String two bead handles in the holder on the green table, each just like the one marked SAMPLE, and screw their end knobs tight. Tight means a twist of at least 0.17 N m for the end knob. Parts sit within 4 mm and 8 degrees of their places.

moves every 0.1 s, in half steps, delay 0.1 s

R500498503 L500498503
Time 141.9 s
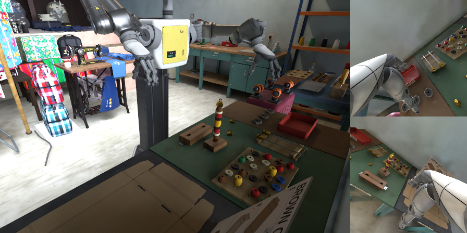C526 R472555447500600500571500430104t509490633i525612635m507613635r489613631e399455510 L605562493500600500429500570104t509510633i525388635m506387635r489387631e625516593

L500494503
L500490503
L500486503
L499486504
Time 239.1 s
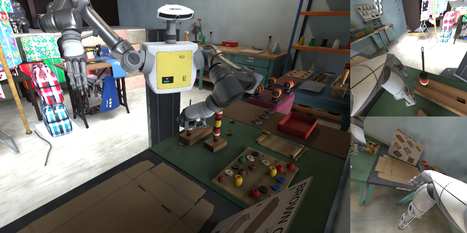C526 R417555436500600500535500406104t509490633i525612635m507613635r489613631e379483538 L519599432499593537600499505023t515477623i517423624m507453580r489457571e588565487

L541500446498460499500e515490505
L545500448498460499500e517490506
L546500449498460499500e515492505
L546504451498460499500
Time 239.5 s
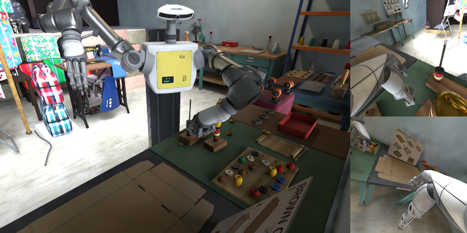C526 R417555435500600500535500406104t509490633i525612635m507613635r489613631e379483538 L527599420489593535595499533023t515477623i517423624m507453580r489457571e591563488

L544502450498460499500
L544502450497460501500
L544502450497460501500
L544504450498460499500
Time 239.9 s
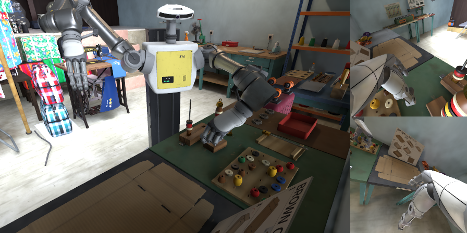C526 R417555436500600500535500406104t509490633i525612635m507613635r489613631e379483538 L536599408478593530580499561023t515477623i517423624m507453580r489457571e594563489

L544504450498460499500
L544502450496460498500
L544502450496460498500
L544502450498460499500e493492497
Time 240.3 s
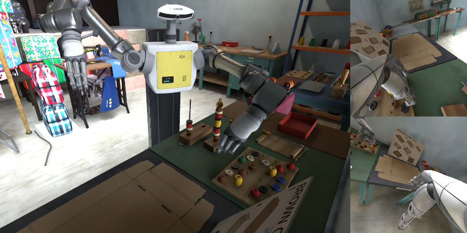C526 R417555436500600500535500406104t509490633i525612635m507613635r489613631e379483538 L544600398472593524562499578023t515477623i517423624m507453580r489457571e595562489

L544506450498460499500e488492492
L543510452498460499500e487496494
L540516453496460498500e486502493
L532524460496462498500
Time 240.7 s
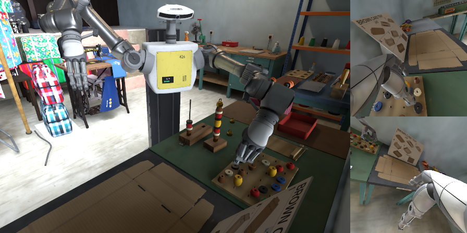C526 R417555436500600500535500406104t509490633i525612635m507613635r489613631e379483538 L554602385466593513535499594023t515477623i517423624m507453580r489457571e594561488

L525532472498468499500
L515530483498476499500
L508520493498484499500
L503508499
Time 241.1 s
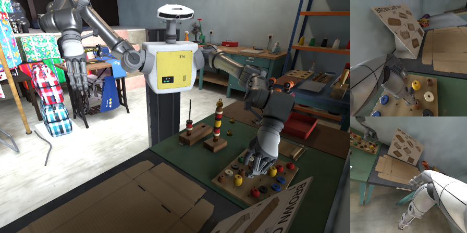C526 R417555436500600500535500406104t509490633i525612635m507613635r489613631e379483538 L559607378465593506515499599023t515477623i517423624m507453580r489457571e592563488

hold
hold
L500500504
hold
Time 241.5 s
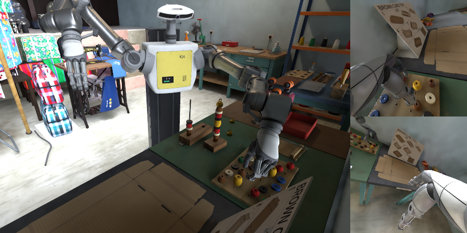C526 R417555436500600500535500406104t509490633i525612635m507613635r489613631e379483538 L559609377465594504510500600023t515477623i517423624m507453580r489457571e592564488

hold
L493500505
L486506507
L479520508500498500500
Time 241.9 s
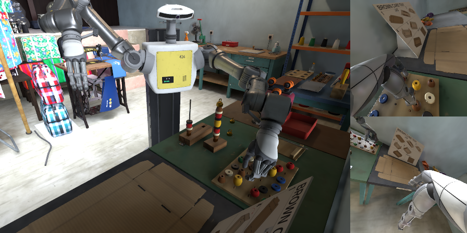C526 R417555436500600500535500406104t509490633i525612635m507613635r489613631e379483538 L558609377465594504510500600023t515477623i517423624m507453580r489457571e592564488

L477530507499498502500
L484534506
L493532505
L500526504
